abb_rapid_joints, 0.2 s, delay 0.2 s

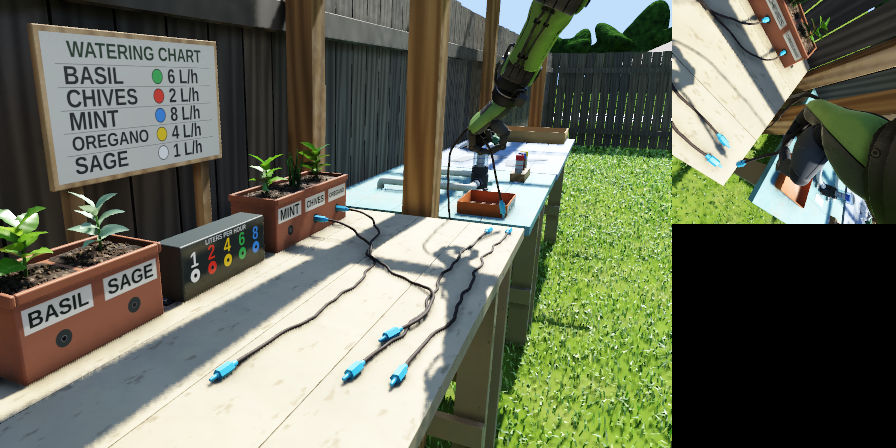R joints -64 66 25 29 82, -94 -818 195, -42 -24 -87, 80 -56 -23, 0, tips 17 39 106, 19 54 107, 6 45 63, -10 43 56. Torso joints 926. Base. Camera 481 403 370, -15 -95 -26, -99 15 0
MoveAbsJ [-63.7,65.5,25.3,28.9,81.6], vmax, fine, tool0;
g_MoveTo 0.0;
Set_thumb [17.3,39.0,106.5];
Set_index [18.9,54.5,107.0];
Set_middle [6.1,45.0,62.7];
Set_ring [-10.3,42.7,56.0];
Set_torso [926.0];
Set_base [0.0,0.0,0.0];

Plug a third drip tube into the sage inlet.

MoveAbsJ [-63.8,65.7,25.1,29.1,81.8], vmax, fine, tool0;
g_MoveTo 0.4;
Set_thumb [18.9,49.8,99.4];
Set_index [20.3,45.3,101.6];
Set_middle [6.1,44.3,62.9];
Set_ring [-10.2,42.8,56.0];
Set_base [0.1,0.0,0.0];
